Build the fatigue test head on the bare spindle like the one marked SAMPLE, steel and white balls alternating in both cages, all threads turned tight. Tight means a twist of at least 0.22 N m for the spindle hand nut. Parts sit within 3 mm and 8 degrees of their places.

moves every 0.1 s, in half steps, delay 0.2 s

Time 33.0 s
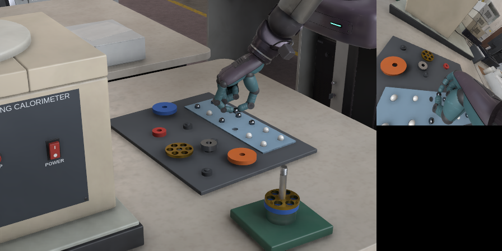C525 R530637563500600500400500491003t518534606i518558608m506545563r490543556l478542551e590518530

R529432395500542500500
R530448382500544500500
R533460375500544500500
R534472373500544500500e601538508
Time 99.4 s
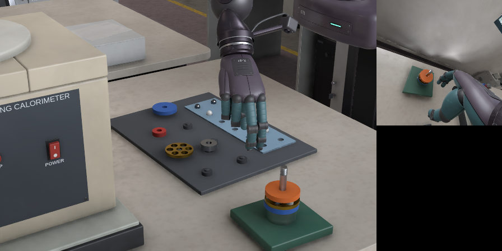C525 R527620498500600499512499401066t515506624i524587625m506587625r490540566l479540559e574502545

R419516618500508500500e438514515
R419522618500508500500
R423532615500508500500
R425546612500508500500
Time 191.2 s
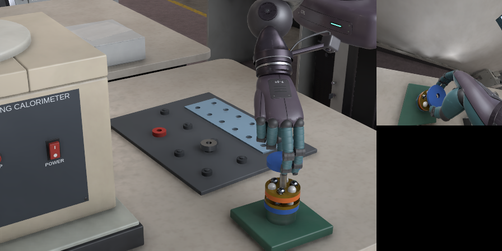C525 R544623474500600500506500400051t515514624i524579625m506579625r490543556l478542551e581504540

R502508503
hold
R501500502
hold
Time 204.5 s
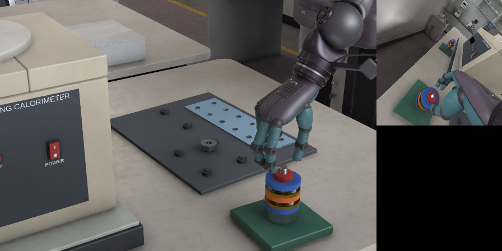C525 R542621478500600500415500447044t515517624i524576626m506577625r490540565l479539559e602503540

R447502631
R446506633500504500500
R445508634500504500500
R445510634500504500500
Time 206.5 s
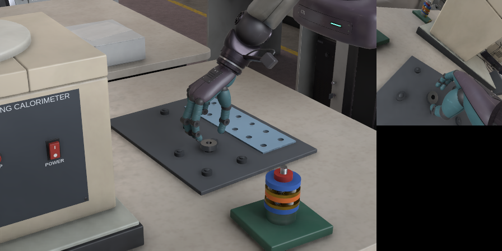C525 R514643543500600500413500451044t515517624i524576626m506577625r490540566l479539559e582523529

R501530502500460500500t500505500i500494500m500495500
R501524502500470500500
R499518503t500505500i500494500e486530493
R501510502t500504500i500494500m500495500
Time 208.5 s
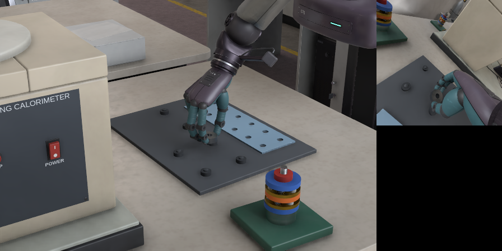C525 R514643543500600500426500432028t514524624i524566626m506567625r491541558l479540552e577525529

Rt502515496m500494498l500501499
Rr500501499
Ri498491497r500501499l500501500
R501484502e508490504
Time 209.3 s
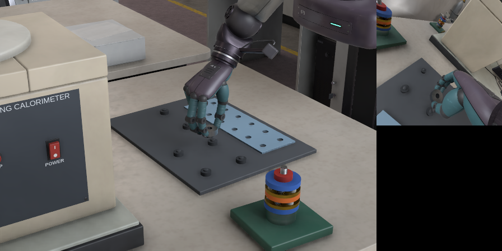C525 R514637542500600500427500432028t515524624i524566625m507567625r490543556l478542551e579519531

R538414415500492500500e568404560
R545432397500492500500e567422554
R548448384500492500500e556442545
R551464378500492500500e545462532
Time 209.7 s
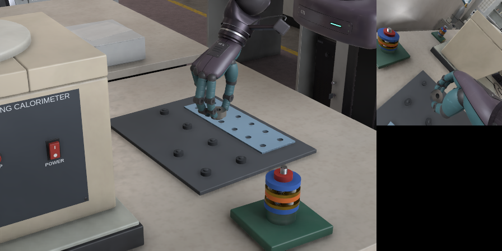C525 R520623529500600500430500429028t515524624i524566625m507567625r490543556l478542551e590502541

R555474376498490501500
R556482374497490499500
R556488374497492499500
R555490373500492500500
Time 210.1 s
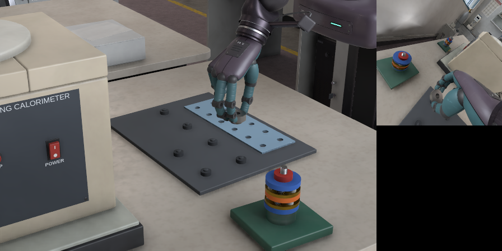C525 R528618509500600500434500425028t515524624i524566625m507567625r490543556l478542551e597497545

R554492374500492500500
R551492381500492500500
R547496393498492501500
R537502411e437512498
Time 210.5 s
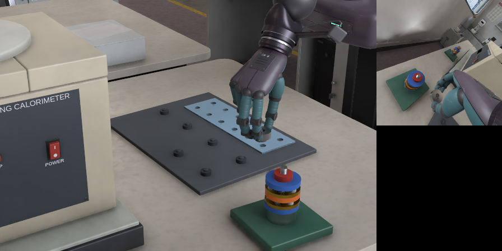C525 R538617487500600501437501422028t515524624i524566625m507567625r490543556l478542551e590495547

R529510435497496499500e462520486
R518514462
hold
hold
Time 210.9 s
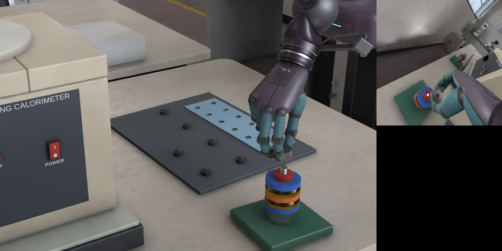C525 R543619475500600500439500421028t515524624i524566625m507567625r490543556l478542551e583497546

hold
hold
hold
hold
hold
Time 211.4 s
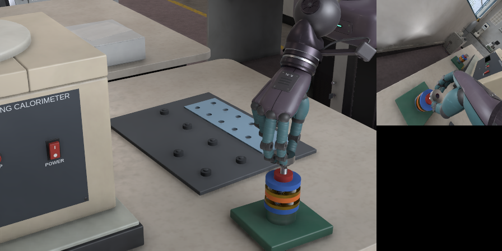C525 R543620474500600500439500421028t515524624i524566625m507567625r490543556l478542551e583498546

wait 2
R501502504
R501506504i499492498m499494498
R502510503
R501510502
R501508502
R499508503
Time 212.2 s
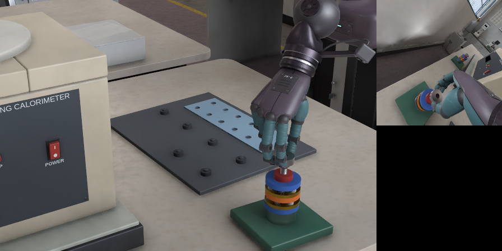C525 R543621474500600500439500421028t515524624i524566626m506567625r490543556l478542551e586499544

hold
hold
R499500503
hold
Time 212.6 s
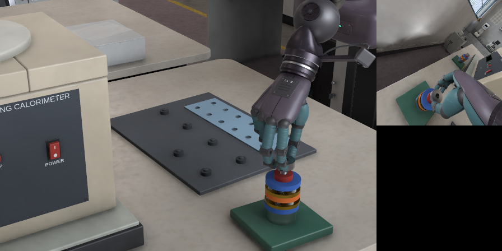C525 R543622474501600500439500420027t515524624i524566626m506566625r490543556l478542551e588500543

hold
R499500503501524502500
R499500503501554502500t500514497m500496499
R499500503500590500500
R499500503500614500500
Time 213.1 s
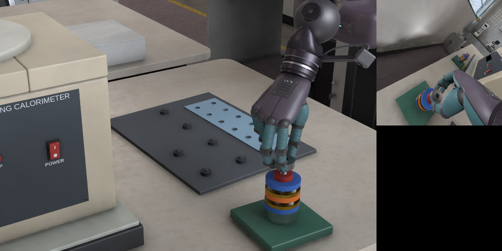C525 R543622474500600500431500427027t515524624i524566625m506566625r490543556l478542551e588500543

R499500503500630500500
R501500504500636500500e509558456
R501500504500638500500
R501500504502638499500t504516497i499494499
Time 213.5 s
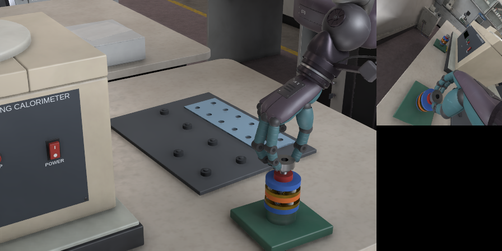C525 R543622474500600499403500477027t512523624i524565625m505566625r490543556l478542551e590506538

R502500503502638499500
R502500503502638499500
R502500503500638500500
R502502503500632500500t504512498i499495499m500497499
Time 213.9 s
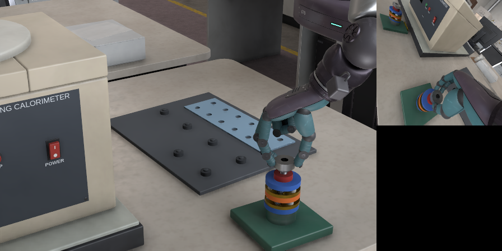C525 R543622474500600500415500552027t512523624i524565626m505566625r490543556l478542551e588520529

R502504503502606499500t502504499i500498499m500499499
R502506503501570497500t500498500i500501500m500501500
R502506503501504497500t500496500i500503500m500502500
R502502503499444498500t500495500i500505500m500504500e525456510
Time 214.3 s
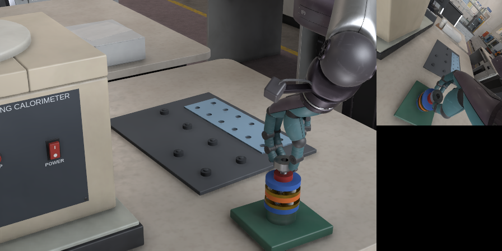C525 R543622474499600500468500595028t511523624i524566626m505567625r490543556l478542551e580535525

R504498502500394500500t502492500i500511499m500508500r500500503l500499504
R504496502498368501500t503496500i500508499m501507500r500499504l500499503
R502496503500358500500t503499500r500498507l501498506
R501496502500354500500r500499504l500499503e536394551
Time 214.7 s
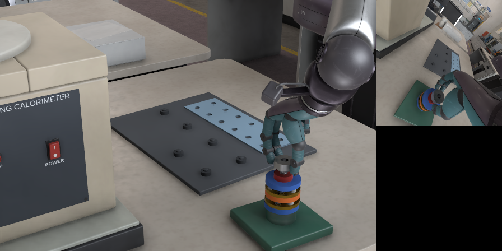C525 R543623474500600500442500581042t512517624i524574625m505574625r490542557l478541553e586525527

R501496502501352502500r500501504l500500503
R504498502498352501500t501506500i500496500m500496500r500499504l501500503
R506498501498352501500t501505500
R507498503500352500500i500496500m500496500l501499502e488446544
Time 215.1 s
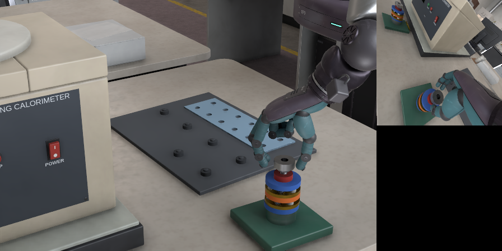C525 R542623474500600500401500512044t514517624i524576625m506576625r490542563l478540557e590509536

R503498505500352500500t500498500i500496500m500496500
R503498508500364500500i500496500m500496500
R503498508499426498500i500496500m500496500
R504498507499498498500i500496500m500496500e497498502
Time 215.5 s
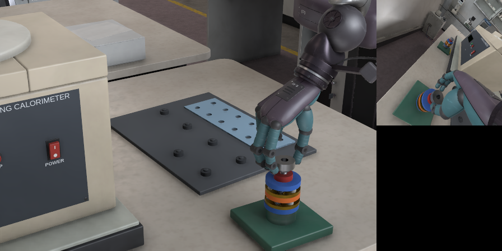C525 R543623474500600500425500434037t516519624i524571625m506571625r490540566l479539560e588501542

R503496501497570499500i500496500m500496500e493502500
R498496501498614501500i500496500m500498500
R499498503500636500500t500505500i499500500
R503500505502644499500t500510499i499499500m500498499r500501498l500500498
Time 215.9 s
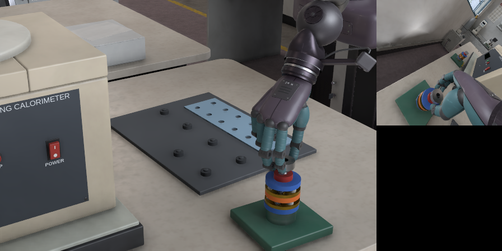C525 R543623474500600499420499441033t515518624i524566625m506567625r490540566l479539560e588502542

R506500506502646499500t501516498i499496499m500494498r500500497l501500497
R505500504502646499500t502516497i499494499r500500497
R503500505502646499500t501514497i499494498m499492497r500500497l501501497e480596444
R503500505502646499500t501514497i499494498m499491497r500500497
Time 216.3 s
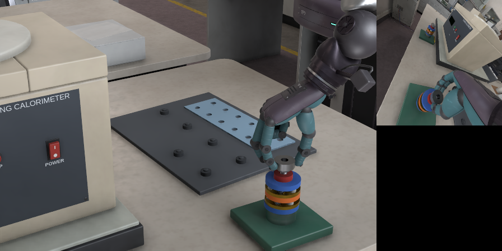C525 R543623474500600499400500508028t515522624i523565625m507566625r490540564l479539558e590511534

R503500505502648499500r500500497l500500498
R505500504502642499500t501510498i500495499m500493498l500500499
R504500502499614498500t500503500i500499500m500498500r500500501
R504500502499572498500t500499500i500501500m500501500l500500501
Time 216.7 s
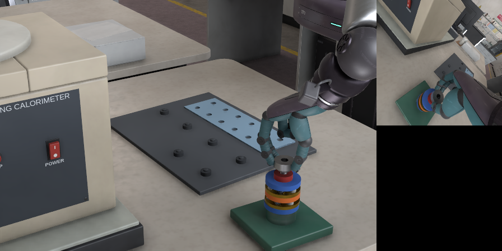C525 R543623474500600500440500580027t514523624i523565625m506566625r490540561l479540555e583529526

R503500501499504498500t500497500i499503500m500503500
R503500501500442500500t500495500i499505500m500505500
R501500502500392500500t501493500i500510500m500509500r500500502l500500502e552416521
R499496503498368501500t501497500i500510500
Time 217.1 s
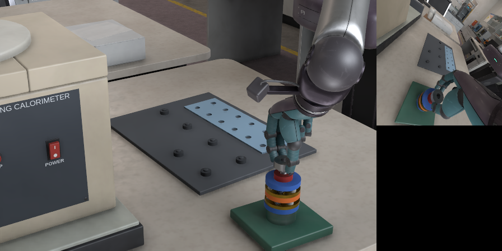C525 R543624474500600500464500593034t514520624i523569625m506570625r490540562l479539556e580533525

R498496504500356500500i501506500m500504500r500500502
R501496502500352500500i500501500r500500502l500500502
R501496502501352502500e522406555
R501496502499352503500r500500502
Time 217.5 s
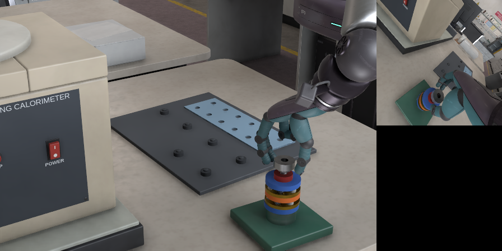C525 R543624474501600500409501542045t515517624i524577625m506576626r490540564l478539558e589516531

R502496503498352501500i500499500l501500501
R504498502498352501500t500505500i500496500m500495500
R505498504500352500500i500496500
R507500507500358500500t500501500i500496500m500495500
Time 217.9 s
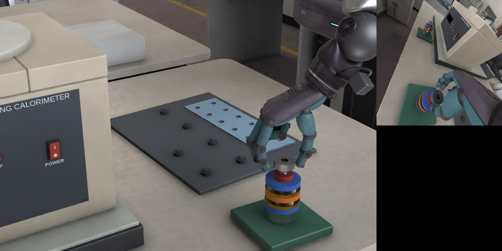C525 R543623474500600500408500461042t515518624i523575625m506575626r490540566l479539559e589504540

R504498509502398499500t499499500i500496500m500494500
R504498509502442499500i500496500m500495500
Ri500496500m500494500
Rt500499500i500496500m500499499
